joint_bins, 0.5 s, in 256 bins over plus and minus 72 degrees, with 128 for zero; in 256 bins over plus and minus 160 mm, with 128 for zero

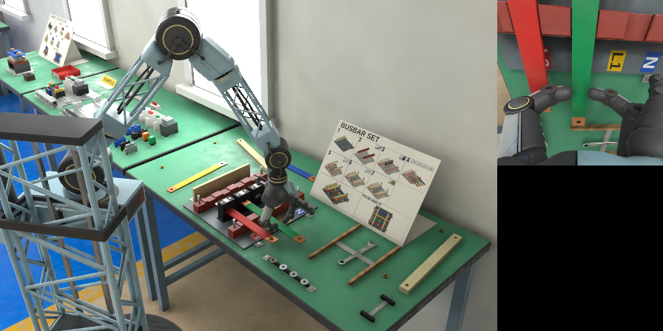R joints 76 35 4 117 -1 27 -37, 244 -554 44, 4 -2 -100, 81 -58 4, 25, tips 0 -25 158, 30 120 161, 0 23 160, -30 120 161. Torso joints 480. Base. Camera -1123 -823 1066, 84 23 -49, 24 -97 -4

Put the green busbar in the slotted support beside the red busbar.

130 129 128 126 128 129 126 12 128 136 123 128 122 133 128 112 118 128 122 133 128 128 128 128
